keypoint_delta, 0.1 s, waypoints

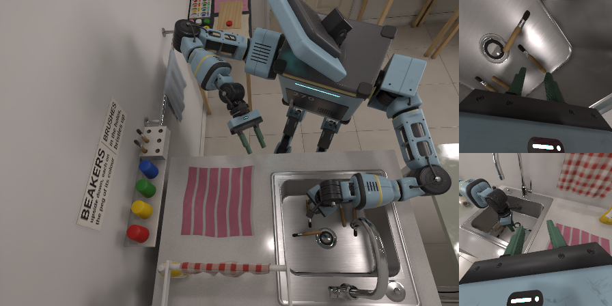R 4 797 417, 36 44 -82, -86 -18 -47, 45. L 233 1095 279, -10 100 1, -52 -6 85, 38. Base. Camera 1975, -10 89 45, 99 11 0

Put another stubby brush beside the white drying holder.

R500500500 L495514498504498510526501527 B499500499
